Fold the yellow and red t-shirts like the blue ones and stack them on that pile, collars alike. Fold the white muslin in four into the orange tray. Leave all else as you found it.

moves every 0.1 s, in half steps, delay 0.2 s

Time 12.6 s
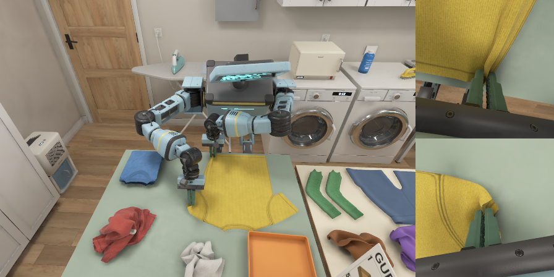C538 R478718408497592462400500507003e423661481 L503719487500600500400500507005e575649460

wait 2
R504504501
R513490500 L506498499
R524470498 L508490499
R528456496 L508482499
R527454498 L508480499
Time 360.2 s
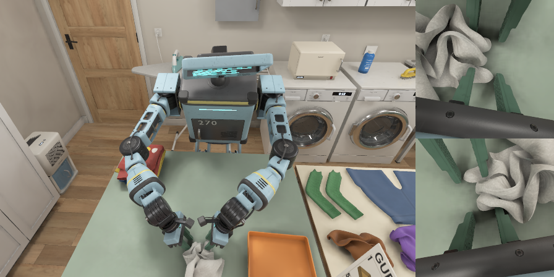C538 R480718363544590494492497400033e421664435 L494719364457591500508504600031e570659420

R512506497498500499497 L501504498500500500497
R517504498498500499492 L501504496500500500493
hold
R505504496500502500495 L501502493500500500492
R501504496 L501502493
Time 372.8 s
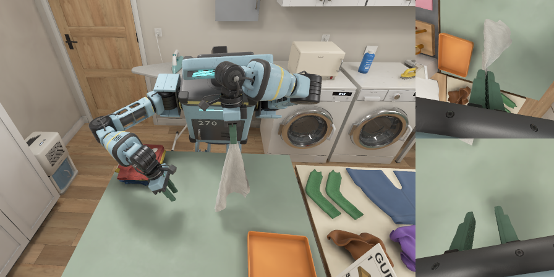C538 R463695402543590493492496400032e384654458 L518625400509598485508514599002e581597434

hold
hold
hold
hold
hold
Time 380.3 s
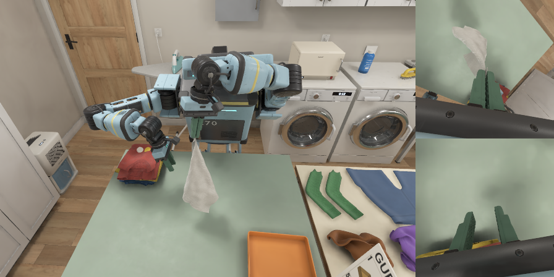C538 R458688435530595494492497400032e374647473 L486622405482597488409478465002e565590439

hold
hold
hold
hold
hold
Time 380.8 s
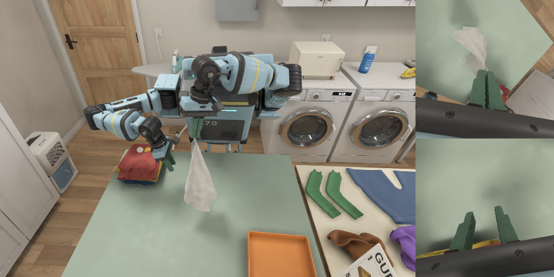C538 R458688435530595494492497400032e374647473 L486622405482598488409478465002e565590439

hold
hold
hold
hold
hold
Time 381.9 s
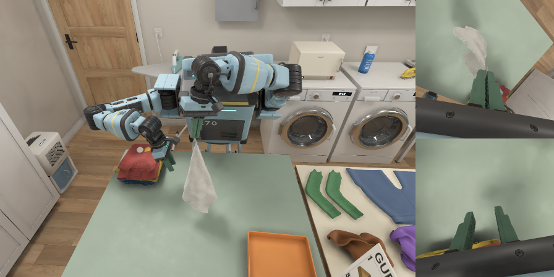C538 R458688435530595494492497400032e374647473 L486622405482598488409478465002e565590439

R519504515 L558566497501500506500
R520502513500500503500 L556564500502500507500
R517504513500500503500 L553564500501500506500e576524490
R516504512500500503500 L553562500501500506500e572524495
R515504509500500503500 L553558500502500504500e566528496
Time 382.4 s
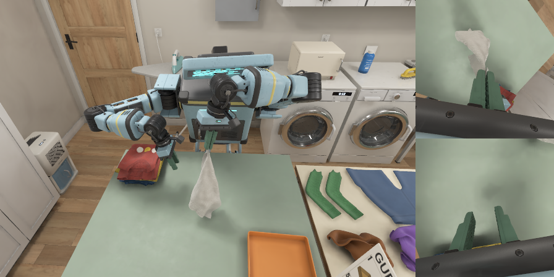C538 R462689438528596494492497400032e375647470 L498637405477597488410474465002e581595435

R515504507500500503500 L552556498503500502500e558530497
R515504504 L551554496503500502500e556528500
R515506504502500501500 L550554498503500502500
R515504504 L551552499
R515504504502500501500 L551554499503502502500
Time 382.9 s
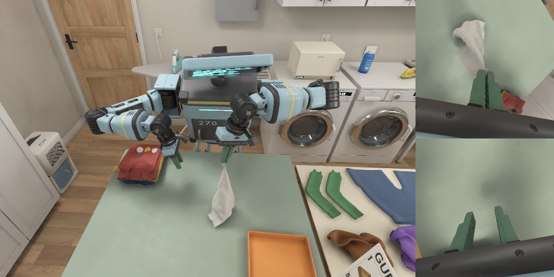C538 R466690440526596495492496400032e378647466 L512652405474596489411471465002e599603434

R515504504502500501500 L551552499
R515506504500500503500 L551554499503500502500
R513506503500500503500 L551554499
R515504504502500501500 L551554499502500504500e546532515
R516506502502500501500 L554554499
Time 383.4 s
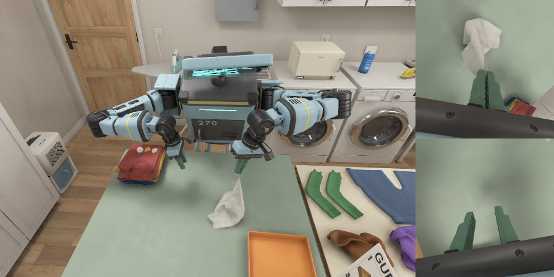C538 R469691441524597495492497400032e381647461 L525666405471595491411470465002e613612436

R518506499502500501500 L556554496503500502500
R520506497502500501500 L558554497503502502500
R520508497502500501500 L558556497
R518508499500500503500 L558556500502500501500
R518506499500500503500 L557556498503500502500e541532529
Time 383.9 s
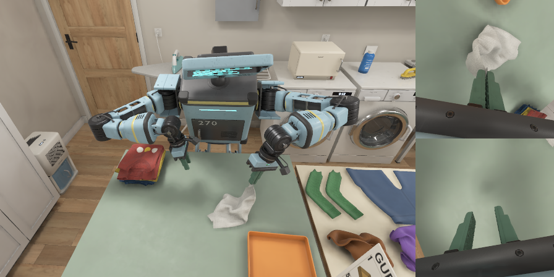C538 R474693441523597497492499400032e385648456 L540681404468595493412468465002e626622441

R518506499502500501500 L558556497e538532529
R518508499502500501500 L558556497502500501500e537530531
R518508499502500501500 L557556498502500504500e534528531
R517506498502500501500 L554550499e530526530
R511504499 L534530498e517518518
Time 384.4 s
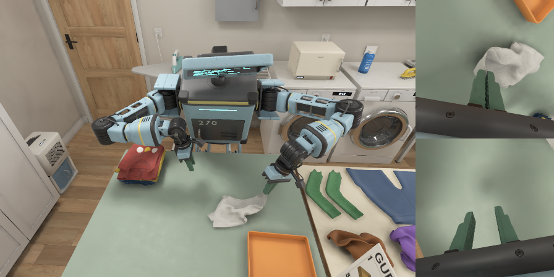C538 R479695441521598498492499400032e391649451 L556696404466594495413467464002e637632449

L513510500
hold
hold
hold
hold
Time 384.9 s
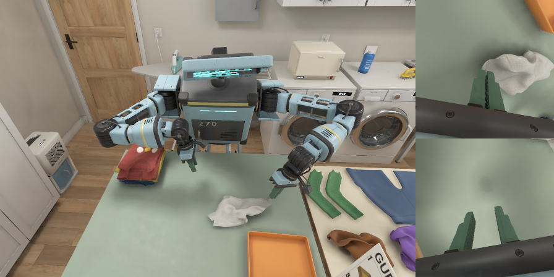C538 R481695441521598498492500400032e393650448 L562702403465594495413466464002e641635453

R524508486499500502500e525496481
R549516470498500503497
R561522461
R559524462499500502500
R557520463498500503500
R558518464498500503497
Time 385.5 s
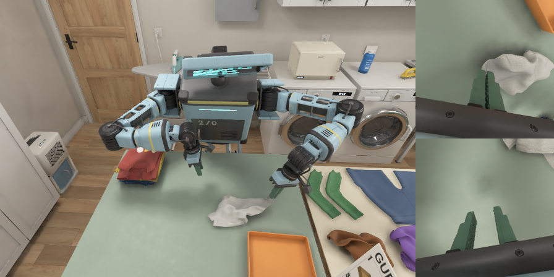C538 R489698436519598498493499400029e402651442 L562702403466594495413466464002e641634453

R558520464496500502500
R557522463
R551528466
R549534470e551512484
R548538471
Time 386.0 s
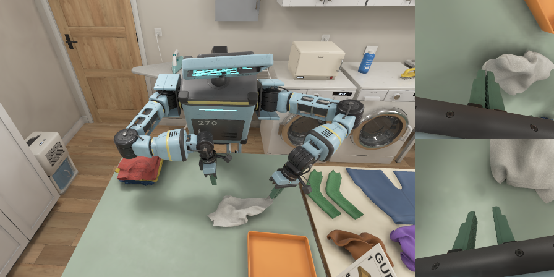C538 R505704426517598496493497400026e419654434 L562702403466594495413466464002e641634453

R544534473
R528522484
hold
hold
hold
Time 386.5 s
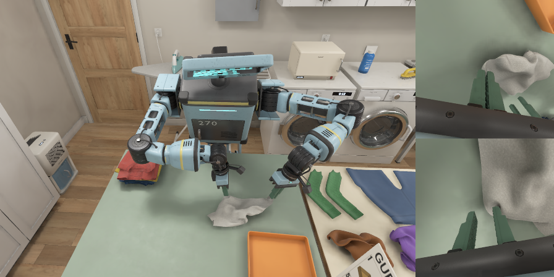C538 R516712419517598496493497400026e431658431 L562702403465594495413466464002e641635453

R502516497
R505530494
R504528495
R501518498
R500516500
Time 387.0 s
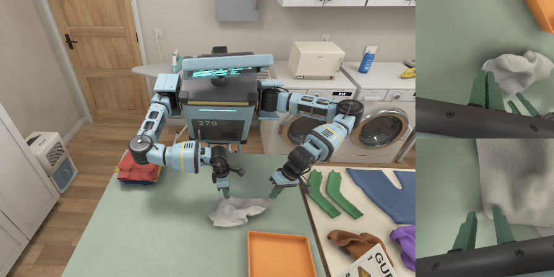C538 R517716418517598496492497400026e431660431 L562702403466594495413466464002e641635453

R500514500
R500508500
hold
hold
R501504498500500500496
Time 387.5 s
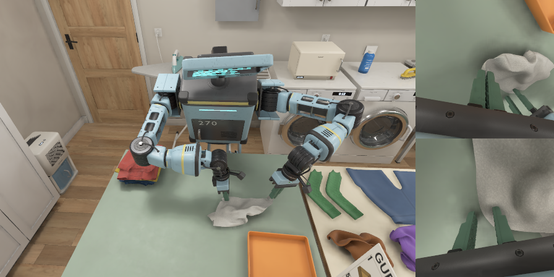C538 R517719418517598495493496400026e432662431 L562702403466594495413466464002e641635453

R500504497500500500491
hold
R500504500502500501496
R500504497
R500504497502500501495
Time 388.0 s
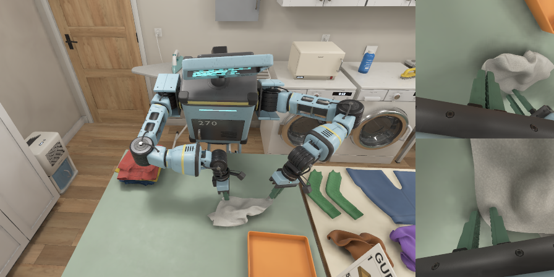C538 R517719417517598495492496400014e432662431 L562702403466594495413466464002e641635453

hold
R498504499500500500497
R500504497
hold
R500504497
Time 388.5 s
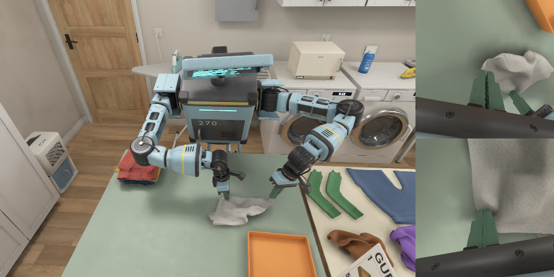C538 R517719417517598495493496400000e432662431 L562702403466594495413466464002e641635453

R498504496
hold
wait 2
R500496497
R500486497500500500511
R500482497502500501500
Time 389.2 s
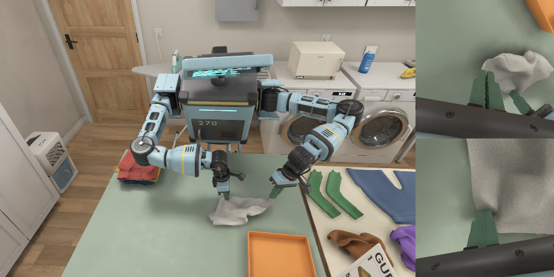C538 R517719416517598495493496400000e432662431 L562702403466594495413466464002e641635453

R498482499503500502514
R498484499503500502500
R500484497503500502511
R500484497503500502500
R498486499503500502500
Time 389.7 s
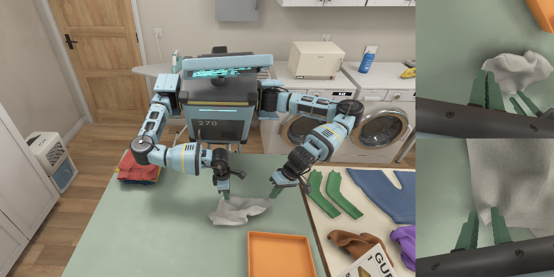C538 R517715416516599497493498400021e433660431 L562702403465594495413466464002e641635453

R498492499
hold
hold
hold
R505500506502500517496
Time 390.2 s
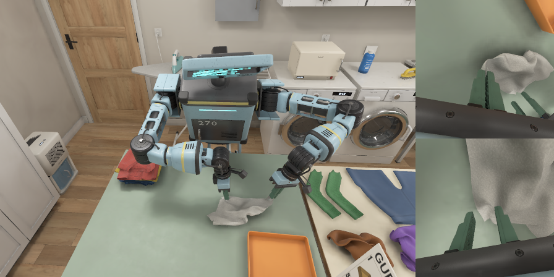C538 R517712415514599499493500400032e433658430 L562702403466594495413466464002e641635453

R511500511504508528500e563474488
R511500509504544521500e549480492
R503500502504582508500e520496497 Le500506500
R497502500502602501500
R497500500501606498500
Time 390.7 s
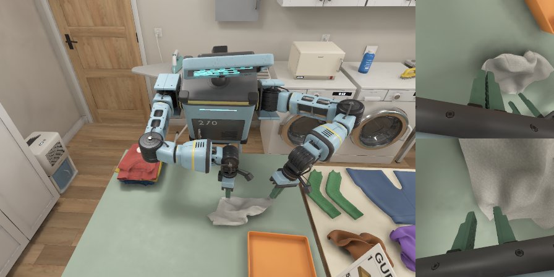C538 R518712417500600500471500404028e442655429 L562702403465594495413466464002e641634453

R500498500501606498500
R500500500503606500500e502508501
R502500501502606501500
R500500500500600500500
R500502500500562500500
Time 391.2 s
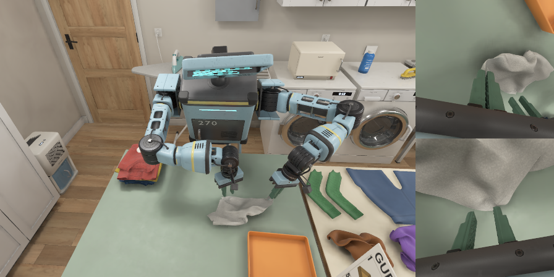C538 R518712417500600500405500470028e442658429 L562702403465594495413466464002e641635453

R498502499500524500500
hold
hold
R501516498
R501530496
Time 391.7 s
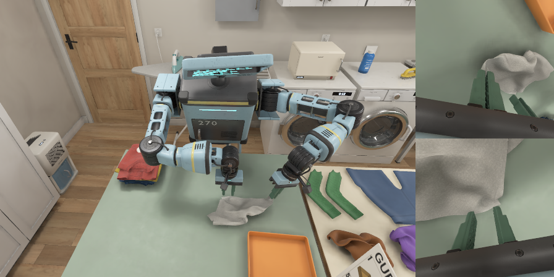C538 R518712417500600500400500508028e442659429 L562702403465594495413466464002e641635453

R500530497
R500522497
R500518500e497500500
R500516500
hold
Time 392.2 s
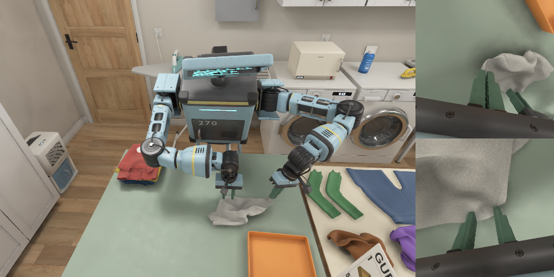C538 R518719416500600500400500508028e443662430 L562702403465594495413466464002e641635453

hold
hold
R500508500501500498494
hold
R500506500500500500490
hold
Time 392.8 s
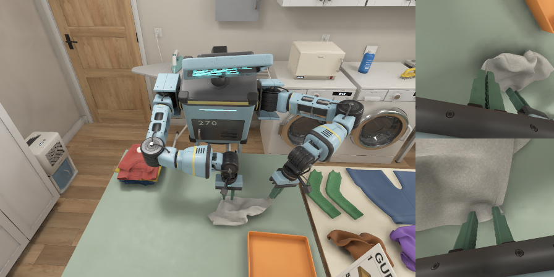C538 R518719416500600500400500508022e443662430 L562702403466594495413466464002e641635453

R502506501501498498505
hold
hold
hold
R500506500500500500495
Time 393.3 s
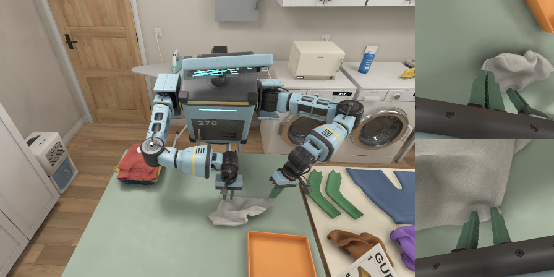C538 R518719416500600500400500507020e442662430 L562702403465594495413466464002e641635453

hold
hold
hold
R502506501501500498496
hold
hold
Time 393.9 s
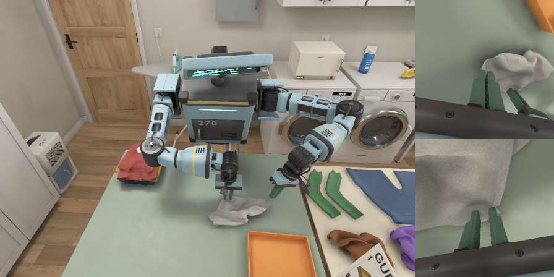C538 R518719416500600499400500507011e442662430 L562702403466594495413466464002e641635453

hold
R502506501502500501497
hold
R500506500501500498500
hold
R500506500501500498497
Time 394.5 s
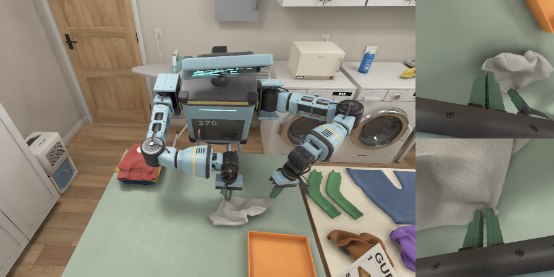C538 R518719416499600500400499507007e443662430 L562702403466594495413466464002e641635453

hold
R503506500500500500507
hold
hold
hold
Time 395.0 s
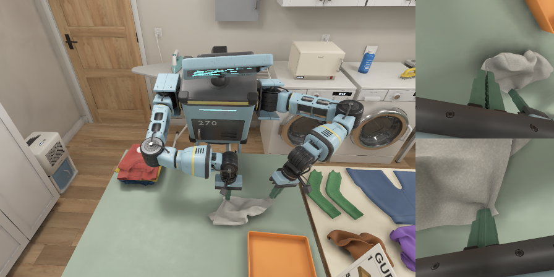C538 R518719416500600500400500508000e442662430 L562702403466594495413466464002e641635453

hold
hold
hold
hold
R500506500501500498495
hold
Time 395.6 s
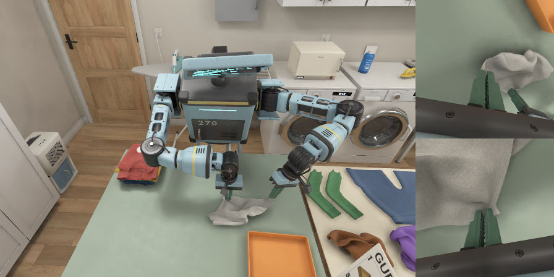C538 R518719416500600500400500507004e443662430 L562702403465594495413466464002e641635453

hold
R500506500
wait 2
R500496500502506501500
R500486500502512501517
R500482497500518500500
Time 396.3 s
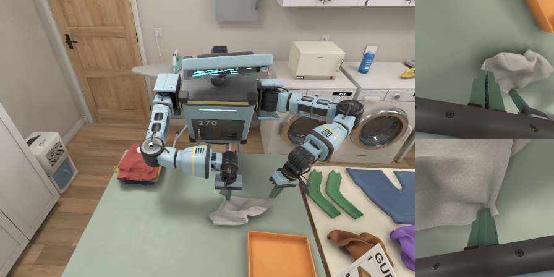C538 R518719416500600500400500508000e442662430 L562702403466594495413466464002e641635453

R497484498500522500527
R497486498500522500500
R498486496500522500521
R498488496500524500500
R498490496500522500500
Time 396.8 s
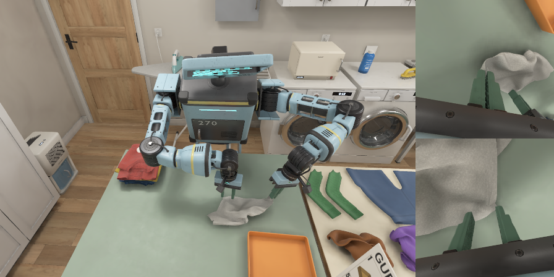C538 R517715416500600500403500526042e442661430 L562702403465594495413466464002e641635453

R498494499500514500500
hold
R500500500
hold
R500502500
R500514500500500497500
R500526500498500496500
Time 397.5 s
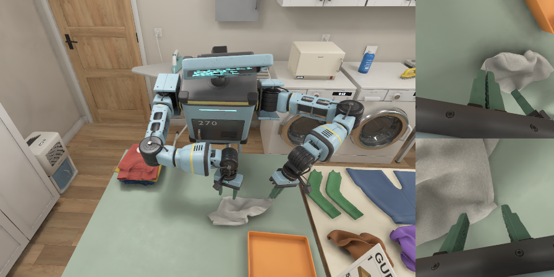C538 R517713415500600500408500538052e442661430 L562702403465594495413466464002e641635453

R500526500
R500518500
R500514500
R500514500
hold
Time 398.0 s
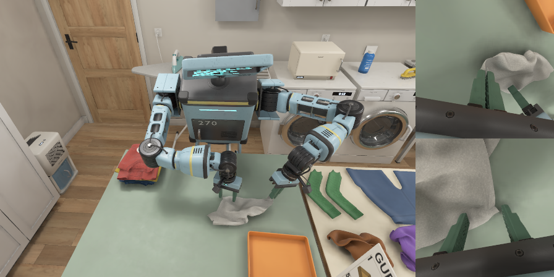C538 R517718415502600499408502538052e441664430 L562702403465594495413466464002e641635453

hold
hold
hold
R503504500500500500490
R504504498500500500490
R504504498500500500493
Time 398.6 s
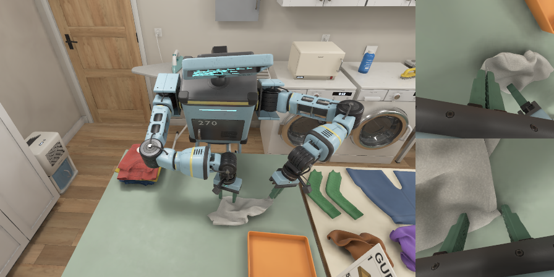C538 R517720415501600499408502538051e441664430 L562702403465594495413466464002e641635453

R507504498501500498490
R507504498
R506504499500500500490
R507504498500500500490
R504504498502500501504
